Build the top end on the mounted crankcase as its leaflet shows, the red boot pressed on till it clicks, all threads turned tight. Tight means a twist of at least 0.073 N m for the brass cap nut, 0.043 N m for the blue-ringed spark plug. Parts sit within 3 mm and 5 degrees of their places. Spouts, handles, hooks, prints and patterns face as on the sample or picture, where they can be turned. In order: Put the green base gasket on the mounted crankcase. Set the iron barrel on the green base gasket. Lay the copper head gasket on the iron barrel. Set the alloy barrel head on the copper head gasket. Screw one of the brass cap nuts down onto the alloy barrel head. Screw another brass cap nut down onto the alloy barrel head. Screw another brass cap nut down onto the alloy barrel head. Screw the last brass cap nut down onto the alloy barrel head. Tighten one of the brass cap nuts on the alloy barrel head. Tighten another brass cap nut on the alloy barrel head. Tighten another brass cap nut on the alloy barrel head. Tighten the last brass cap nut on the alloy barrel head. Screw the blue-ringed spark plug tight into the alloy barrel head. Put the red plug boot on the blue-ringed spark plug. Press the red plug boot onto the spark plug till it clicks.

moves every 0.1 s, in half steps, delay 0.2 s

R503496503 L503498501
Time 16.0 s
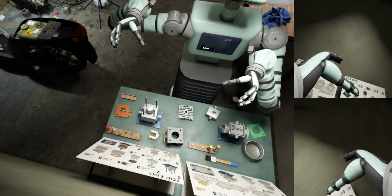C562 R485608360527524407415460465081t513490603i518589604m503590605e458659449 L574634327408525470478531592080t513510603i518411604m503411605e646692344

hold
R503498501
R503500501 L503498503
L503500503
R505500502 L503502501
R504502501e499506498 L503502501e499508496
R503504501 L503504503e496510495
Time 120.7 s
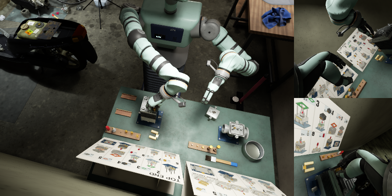C562 R507690337500600500403500476009t511527605i521549606m504549605e487646404 L566681345478590463546543578037t512486605i517436605m504436606e641697402

Rt501495499m501505500
Rt501499500
R498498505500488500500
R497498503500446500500
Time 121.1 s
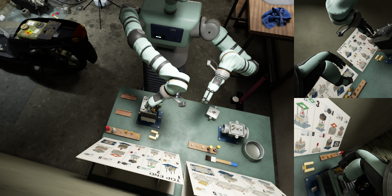C562 R507690337499600500403499476023t512521604i521556606m505556605e487646404 L567681345478590463546543578037t512486605i517436605m504436606e641697402

R497496503500408500500t500501500
R496496506501394497500
R498496505501390497500
R499496503499390498500
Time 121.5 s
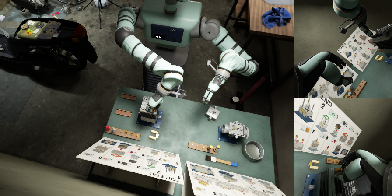C562 R507690337499600500425499434022t513522605i521557606m505556605e473642404 L567681345477590463546543578037t512486605i517436605m504436606e641697402

R499496503499390498500
R499496503499390498500
R497498503499392498500t500502500i499497500m500499500
R497498503500392500500t500506499i499495499m500497499
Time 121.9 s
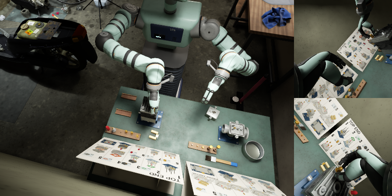C562 R508690337500600500499500400022t513522605i521557606m505556605e450650405 L567681345478590463546543578037t512486605i517436605m504436606e641697403

R498498501500390500500t500504500m500496500
R498498501501390497500t500505500i500494500m500495500
R498498501501390497500t500504500m500496500
R499498503500392500500t500504500i500495500m500495500
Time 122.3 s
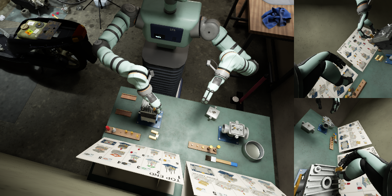C562 R507690337499600500573501432014t513527604i520552605m505553605e442663406 L566681345478590463546543578037t512486605i517436605m504436606e641697403

R499498504498418501500t500504500i500500499m500495500
R499498504498500501500t500501500i500499499m500499500
R498498505500576500500t500506498i500496499m500500499
R496498506500604500500t500512496i499494499m500498498
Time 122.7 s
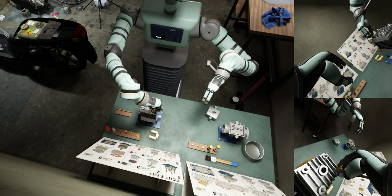C562 R507690337500600500599500488008t513528605i520549605m505548606e457665401 L567681345478590463546543578037t512486605i517436605m504436606e641697403

R498498505498610501500t501513495i499493498m500495497
R501498504498610501500m500494497
R501496502499610498500i498493497m500493497
R501496502499608498500t503510497
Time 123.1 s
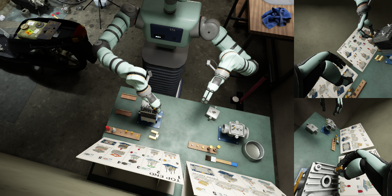C562 R507690337499600500570501429005t512531604i521548605m505550605e443663406 L566681345478590463546543578037t512486605i517436605m504436606e641697403

R499496503498608501500i498494498
R499496503499610503500
R499496503501610502500
R499496503500610500500
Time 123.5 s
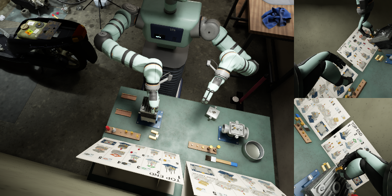C562 R507690337500600500485500401005t512531604i520547605m506549605e448650406 L567681345478590463546543578037t512486605i517436605m504436606e641697403

R497496503499610503500t502507498i499496499m499497499
R497496503499610503500t500502500i500499500m500499500
R497496503499582503500t499500500i500501500m500501500
R497496503498498501500t500499500i500502500m501502500
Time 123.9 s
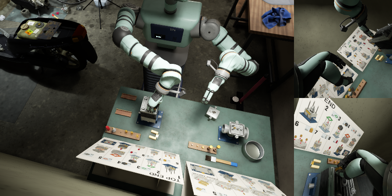C562 R507690337500600501416500445005t513530604i520547605m505548605e471642404 L567681345478590463546543578037t512486605i517436605m504436606e641697403

R495498504500424500500t500498500i500503500m500503500
R494496506500394500500t501498500i500503500m500503500
R498496505499388498500t500494499i500507500m500506500
R501496502499388498500m500504500
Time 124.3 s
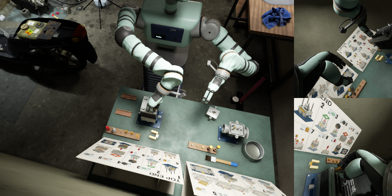C562 R507690337500600501425500434011t512527605i521549605m506551605e473641404 L567681345478590463546543578037t512486605i517436605m504436606e641697402

R501496502500390500500t500496500m500503500
R501496502500390500500
R499496503499390498500t500501500i499499500m499500500
R496496501499390498500t501506499i499497499m499497499
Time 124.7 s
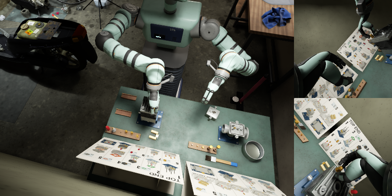C562 R507690337499600501498501400021t512523604i521556605m506556605e450649405 L567681345478590463546543578037t512486605i517436605m504436606e641697403

R496496501499390498500t500504500i500496500m500497500
R498496501499390498500t500504500i500496500m500496500
R498498501499392498500t500503501i500496501m500496501
R499498503499392498500t500503500i500495500m500496500
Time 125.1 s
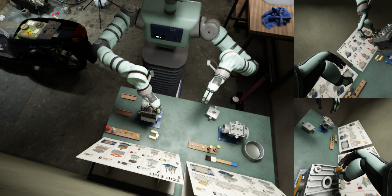C562 R507690337499600501565501424015t513526604i520553605m505554605e442662406 L566681345478590463546543578037t512486605i517436605m504436606e641697403

R501498504499418498500t500504500i500494500m500495500
R501498504498500501500t500505500i500499500m500495500
R498496505499574503500t500501500m500495500
R496496506498604501500m500497500
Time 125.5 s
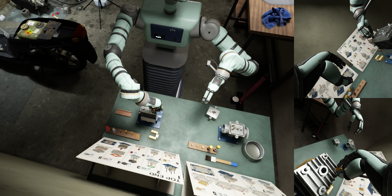C562 R507690337501600501599499489009t513528605i520548606m505549605e456665401 L567681345478590463546543578037t512486605i517436605m504436606e641697403

R497498503499610498500t501506498i499495499m500496498e447464523
R499498504499610498500t501510497i499492498m500493496
R499498504500610500500t501514495i498491497
R499498504498610501500m499492496
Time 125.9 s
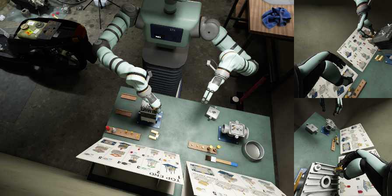C562 R507690337500600501563501422007t513529605i520548606m505549606e443662406 L566681345478590463546543578037t512486605i517436605m504436606e641697403

R499496504498610501500t503513496i499494498
R497496503498610501500
R497496503498610501500
R497496503499610503500
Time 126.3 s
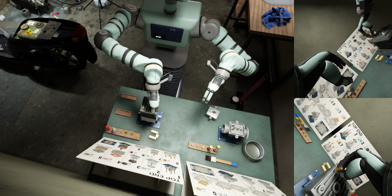C562 R508690337500600501496501400004t511531604i520546606m505549606e448648406 L567681345478590463546543578037t512486605i517436605m504436606e641697403

R496496501499610503500t502507497i498496498m500496498
R496496501499610503500t500502500i499499500m500499500
R496496501499596503500t499500500i500501500m500502500
R497494503498554501500t500499500i500502500m500503500
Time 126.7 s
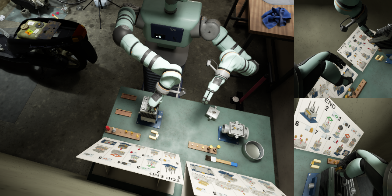C562 R507690337500600501417500445004t512530604i521546606m505546605e471641405 L567681345478590463546543578037t512486605i517436605m504436606e641697403

Ri500503500m500503500
R496496506t501498500i500503500m500503500
Rt501494499i501509499m500507500
Rt502493499i500508500
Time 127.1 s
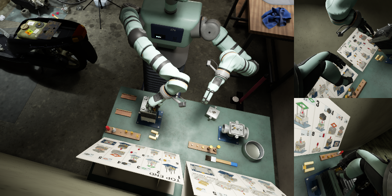C562 R507690337500600500403500476009t511528605i521549606m505550605e488645405 L566681345478590463546543578037t512486605i517436605m504436606e641697402

Rt501495500i499506500
Rt501498500i499502500
R497498503500490500500i499500500
R495500504500450500500t500501500
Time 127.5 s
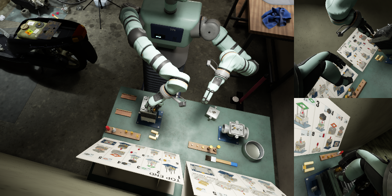C562 R507690337499600500403500476022t512522604i521557605m505556605e488645405 L567681345478590463546543578037t512486605i517436605m504436606e641697403

R496498506500410500500
R498496505499394498500
R499496504501390497500
R499496503501390497500
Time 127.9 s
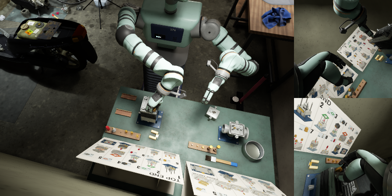C562 R507690337499600500424499435022t513522604i520556605m505556605e474640405 L567681345477590463546543578037t512486605i517436605m504436606e641697403

R499496503499390498500
R499496503499390498500
R496498501500392500500t500502500i500498500m501498500
R496498501499392498500t500504499m500498499
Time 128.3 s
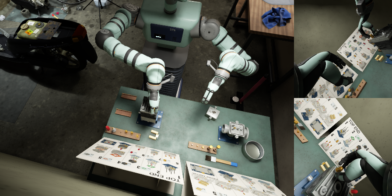C562 R508690337500600500497500400022t513522604i520556605m505556605e450647406 L567681345478590463546543578037t512486605i517436605m504436606e641697403

R496498501501392497500t500502500i500497500m500497500
R496498501499392498500t500504500i500494500m500495500
R498498501499390498500
R501498502500390500500t500503500i500494500m500495500
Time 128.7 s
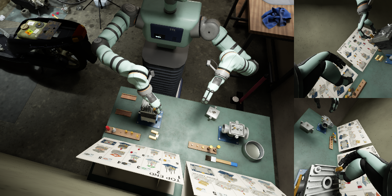C562 R507690337499600500571501430017t513525604i520554606m505554605e442660406 L566681345478590463546543578037t512486605i517436605m504436606e641697403

R501500504500412500500t500503500i500494500m500495500
R499498504500492500500t500503500i500499499m500495500
R498496505498570501500t500499500m500495500
R496496506498604501500t500501500i500498500m500499500
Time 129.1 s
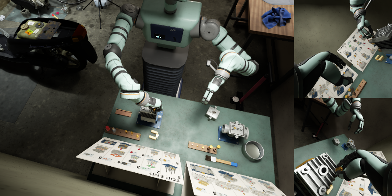C562 R507690337500600500599500489009t513528604i520548606m505549605e456665401 L567681345478590463546543578037t512486605i517436605m504436606e641697403

R496498506499610498500t501506498i499495499m500497497
R498498505499610498500t501510497i499492498m500494496
R499498503500610500500t501512496i498492497m499492496
R499498503498610501500t501510497e535430498
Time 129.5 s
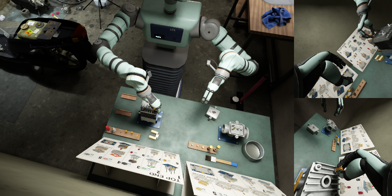C562 R507690337500600500572500430008t513528604i521547606m506549606e443662406 L566681345478590463546543578037t512486605i517436605m504436606e641697403

R497496503498610501500
R497496503498610501500t502510497
R497496503498610501500
R497496503498610501500
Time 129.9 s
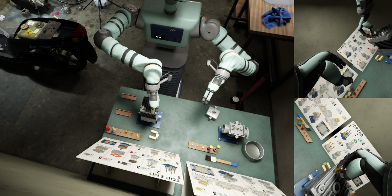C562 R508691337500600501487501401004t512530604i520546605m505548605e448647406 L567681345478590463546543578037t512486605i517436605m504436606e641697403

R495496504499610503500
R495496504501610502500
R497496503499600503500
R498496505499558503500t500511496m500496498
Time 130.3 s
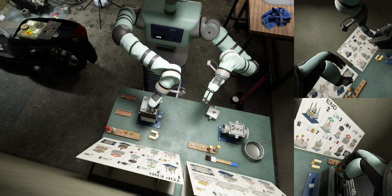C562 R507691337500600501418500443004t513530604i520546605m505546605e471640405 L567681345478590463546543578037t512486605i517436605m504436606e641697402

R498496505498518501500
hold
hold
R498496505500500500500
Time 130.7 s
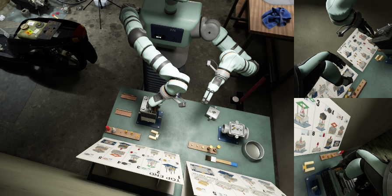C562 R507691337500600500403500476004t513530604i520546605m505547605e488644405 L567682345478590463546543578037t512486605i517436605m504436606e641697402

hold
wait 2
Rt500509497i499495498m500496498
Rt500503499i499498499m500499499
Rt500499500i500501500m500501500
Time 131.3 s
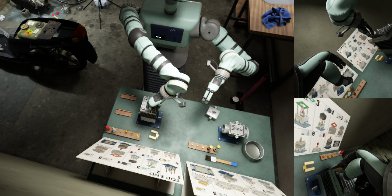C562 R508691337500600500403500476005t513529604i520546605m505547605e488644405 L567681345478590463546543578037t512486605i517436605m504436606e641697402

Rt500499500i500501500m500501500
Rt500498500i500502500m500502500
Rt500498500i500502500m500502500
Rt500495500i500506500m500506500
Rt500495500i500510500m500508500
Ri499509500m500506500
Ri499504500m501503500
hold
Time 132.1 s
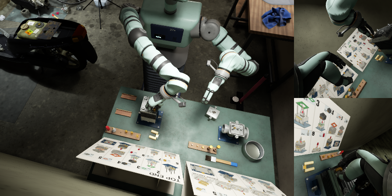C562 R507690337500600500403500476014t513525604i521551605m505552605e488644405 L567681345478590463546543578037t512486605i517436605m504436606e641697402

Ri500499500
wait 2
R497498503500456500500
R497498503500412500500
R496496506499396498500
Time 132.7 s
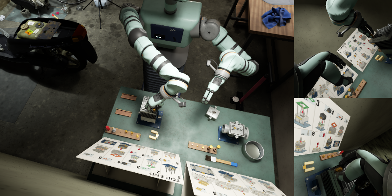C562 R507690337500600500403500476022t513522604i520556605m506556605e488644405 L567681345478590463546543578037t512486605i517436605m504436606e641697402

R498496505499392498500
R499496504499390498500
R499496503499390498500
R499496503499390498500
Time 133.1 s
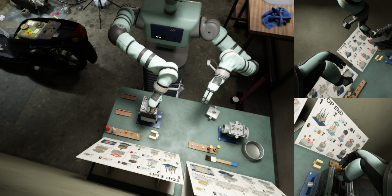C562 R507691337499600500435500424022t513522604i520556605m506556605e463640405 L566681345478590463546543578037t512486605i517436605m504436606e641697402

R499496503500390500500t500501501i500498500m500498500
R496498501500392500500t500502500
R496498501501396497500t500506499i500496499m500496499
R498498501501432497500t500501500i500499500m500499500e500556494
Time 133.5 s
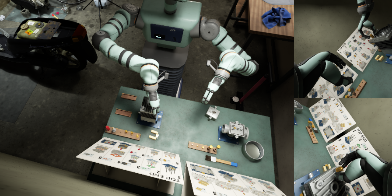C562 R508690337499600500524500403021t513522604i520556605m506556605e444652407 L567681345478590463546543578037t512486605i517436605m504436606e641697403

R498498501499474498500t500505499i500498499m500498499e506542494
R499498503499488498500t500500501i500499500m500498500e508536493
R499498504500454500500t500503500i500496500m500496500
R497498503501414502500t500503501i500497501m500496501
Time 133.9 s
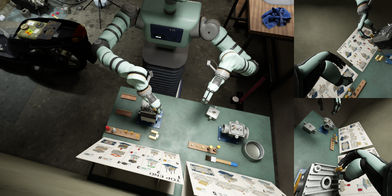C562 R507690337500600500568500427015t513526604i520553605m506553605e442663406 L566681345478590463546543578037t512486605i517436605m504436606e641697403

R496498501500396500500t500504500i500496500m500496500
R499498503499408498500t500504500i500495500m500501500
R501496504500482500500t500499500i500496500m500501500
R499498504499564503500t500506498i499498499m500498499
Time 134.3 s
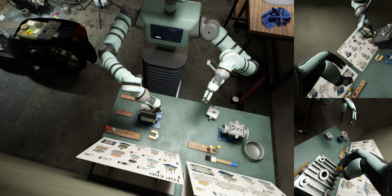C562 R507690337500600500596500472009t513529605i520550605m506550606e451667402 L566681345478590463546543578037t512486605i517436605m504436606e641697402

R496498506498602501500t500512496i499498499m499494498
R498496505497610499500t501516494i499497498m499493497
R499496503499610498500t502512496i499496498
R501496502499608498500i499495498
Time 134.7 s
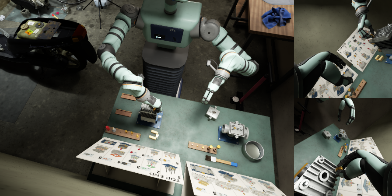C562 R507691337499600500591501458008t513529605i520548605m506550605e446667404 L567681345478590463546543578037t512486605i517436605m504436606e641697402

R501496502500608500500
R501496502500610500500m500495498
R501496502500610500500
R499496503500610500500
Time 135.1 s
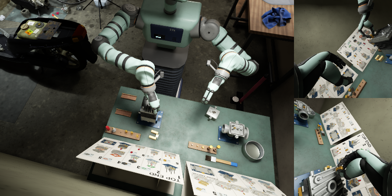C562 R507691337500600500520500402005t513531604i520548605m505548605e444655406 L567681345478590463546543578037t512486605i517436605m504436606e641697402

R499496503498610501500
R496496501499610503500
R496496501501610502500
R496496501500602500500
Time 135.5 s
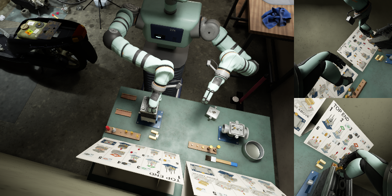C562 R508691337500600500441500419005t512531604i520548605m505548605e463644404 L567681345478590463546543578037t512486605i517436605m504436606e641697402

R497494503498562501500
R496496506498520501500
R496496506
hold
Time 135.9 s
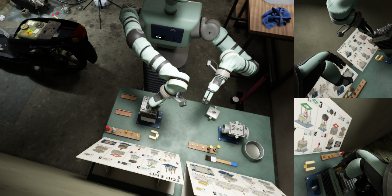C562 R508691337500600500403500475005t511531604i520547605m505548605e487646404 L567682345478590463546543578037t512486605i517436605m504436606e641697402

hold
R498496505500500500500
Rt505512496
hold
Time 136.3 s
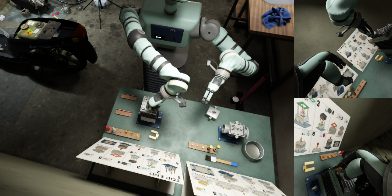C562 R508691337499600500403499476004t511531604i520547605m505548605e487646404 L567681345478590463546543578037t512486605i517436605m504436606e641697402

hold
hold
hold
hold
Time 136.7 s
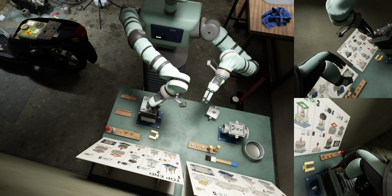C562 R508691337499600500403499476004t512531604i520547605m505548605e488646404 L567681345478590463546543578037t512486605i517436605m504436606e641697402

hold
Rt504511496
Rt502505498i499498499m500498499
Rt500499500i500501500m500501500
hold
Rt500499500i500502500m500502500
Rt501498500i500503500m500502500
Rt501497500i500504500m500504500
Rt501494500i500507500m500506500
hold
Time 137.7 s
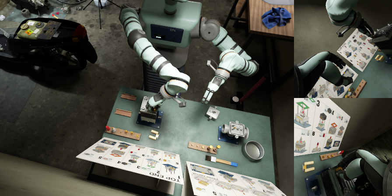C562 R508691337499600500403499476010t511528604i520550605m505551605e488646404 L567681345478590463546543578037t512486605i517436605m504436606e641697402

hold
hold
hold
R498476505500498500500
R495456504500494500500t501499500m501501500
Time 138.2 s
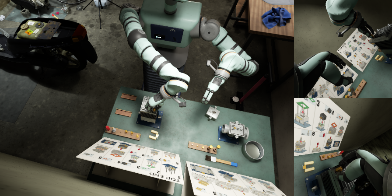C562 R508691337499600500403499476021t512523604i520556605m505556605e488646404 L567681345478590463546543578037t512486605i517436605m504436606e641697402

R488458502500482500500
R483470500499470498500
R475482496499464498500
R470492492500462500500
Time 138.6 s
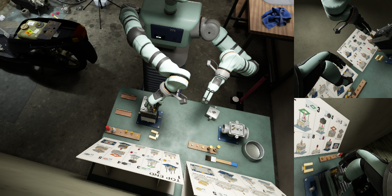C562 R507684337499600500405499470022t513522604i520557605m505557605e485642405 L567681345478590463546543578037t512486605i517436605m504436606e641697402

R464500487500464500500
R461508486499464498500
R459514487499464498500
R459520487500464500500
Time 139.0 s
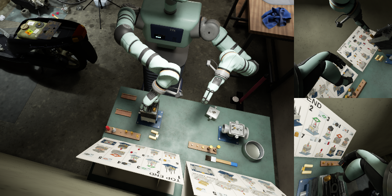C562 R502682335499600500415500447023t513522604i520557605m506557605e471640405 L566681345478590463546543578037t512486605i517436605m504436606e641697402

R459526487500464500500
R459530487499462498500
R460534489499462498500
R461538490500464500500
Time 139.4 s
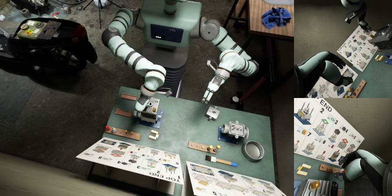C562 R492688330500600500436500424023t513522604i520557605m506557605e457645405 L567681345478590463546543578037t512486605i517436605m504436606e641697402

R463542490500464500500
R463546490500464500500
R463546492499464498500
R463548492499464498500
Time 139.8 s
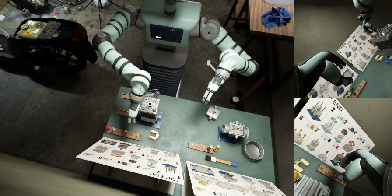C562 R484697327500600500460500408023t513522604i520557605m506557605e444653406 L567681345478590463546543578037t512486605i517436605m504436606e641697402

R463550492500464500500
R466550493500462500500
R471552495499462498500
R473552497497464499500
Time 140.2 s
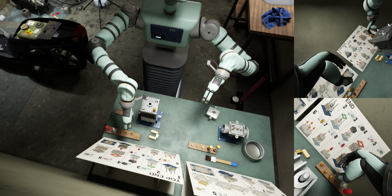C562 R476708324500600501486501401023t513522604i520557605m506557605e436663409 L566681345478590463546543578037t512486605i517436605m504436606e641697402

R476552498498464501500
R482548498500466500500
R489536500500474500500
R495522504500484500500
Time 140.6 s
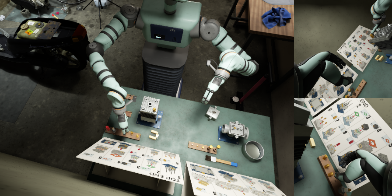C562 R470720323500600500515500401023t513522604i520557605m506557605e431673411 L566681345478590463546543578037t512486605i517436605m504436606e641697402

R499510504
R501502504
R501500502
hold
